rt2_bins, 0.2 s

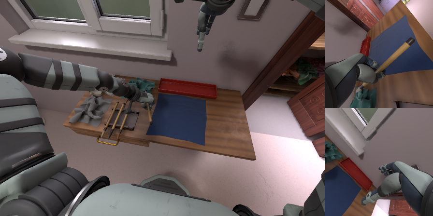R 527 -31 1219, 0 0 -100, 100 0 0, 81, tips 13 -10 103, 18 89 104, 3 90 105, -11 90 102. L 471 147 881, 0 0 -100, -51 86 0, 0, tips 12 -36 103, 18 -42 105, 3 -42 104, -10 -44 102. Base. Head 10 55. Camera 125 14 1410, 56 10 -82, 17 -98 0

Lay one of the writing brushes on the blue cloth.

0 128 128 128 128 128 128 0 128 128 128 128 128 128 128 128 128 128 128 128 134 114 127 128 127 154 255 128 128 128 128 128 128 128 128 128 128 128 128 128 128 128 128 128
